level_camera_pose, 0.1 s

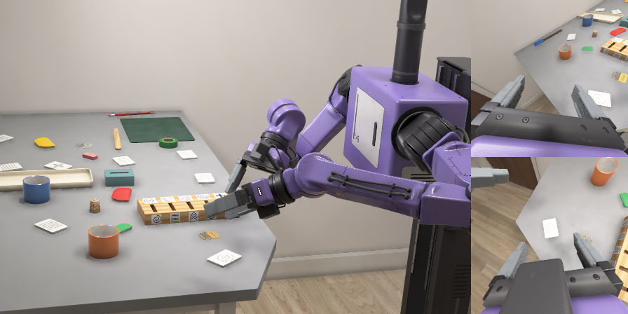R 63 664 1668, -40 77 -49, -78 0 63, 94. L 3 617 1462, -85 48 20, 41 37 83, 94. Camera 801, 2 32 95, 100 -5 0
R516666667460577451422500563094 L501654615415548520541537583094

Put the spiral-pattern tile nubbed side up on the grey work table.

done
